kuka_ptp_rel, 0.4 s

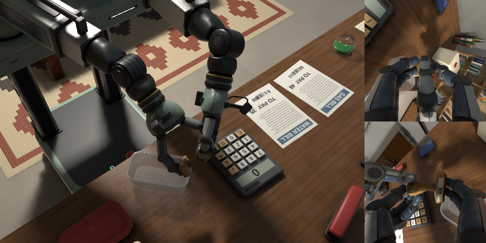R joints -16 85 53 -10 -33 143, 698 -9 156, 78 13 -61, -27 -81 -52, 73, tips 0 -47 146, 12 43 146, -12 43 147. L joints -2 90 138 36 -66 123, 708 12 171, 38 -55 -74, 48 -57 67, 26, tips 0 22 146, 12 -21 147, -12 -21 147. Torso joints 603. Camera 1029 -300 859, -48 38 -79, 62 78 -1

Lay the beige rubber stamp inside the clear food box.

R: GRIP(57.9)
L: GRIP(36.4)
L: SET_thumb({thumb_x 0.0, thumb_y 4.6, thumb_z 0.2})
L: SET_index({index_x 0.0, index_y -3.8, index_z 0.2})
L: SET_middle({middle_x 0.0, middle_y -4.5, middle_z 0.2})
